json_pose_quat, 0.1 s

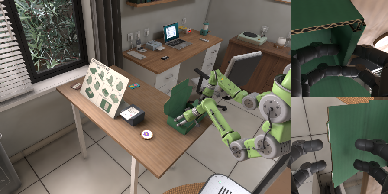R 506 -241 20, 1 25 -97, 3 97 25, 44, tips 18 -31 130, 18 30 130, -18 30 130, -18 -30 131. L 522 109 56, 55 28 -79, -2 95 32, 6, tips 17 14 131, 18 -8 125, -18 -3 125, -18 10 124. Base. Camera 107 973 953, 50 -62 -60, -74 -67 7
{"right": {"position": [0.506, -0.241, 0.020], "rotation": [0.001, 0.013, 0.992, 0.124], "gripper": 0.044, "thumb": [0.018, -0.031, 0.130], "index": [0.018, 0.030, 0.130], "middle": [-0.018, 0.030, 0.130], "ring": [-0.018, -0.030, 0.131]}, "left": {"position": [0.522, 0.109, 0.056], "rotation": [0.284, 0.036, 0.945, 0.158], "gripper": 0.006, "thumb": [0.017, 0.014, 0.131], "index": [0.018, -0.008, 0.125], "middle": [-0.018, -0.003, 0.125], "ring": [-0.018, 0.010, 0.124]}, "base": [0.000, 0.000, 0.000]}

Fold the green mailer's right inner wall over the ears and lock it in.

{"right": {"position": [0.507, -0.241, 0.006], "rotation": [0.003, 0.014, 0.992, 0.122], "gripper": 0.045, "index": [0.018, 0.031, 0.130], "middle": [-0.018, 0.031, 0.130], "ring": [-0.018, -0.031, 0.131]}, "left": {"position": [0.519, 0.111, 0.032], "rotation": [0.263, 0.037, 0.951, 0.160], "gripper": 0.000, "thumb": [0.018, -0.004, 0.118], "index": [0.018, 0.004, 0.117], "middle": [-0.018, 0.018, 0.113], "ring": [-0.018, -0.018, 0.113]}}
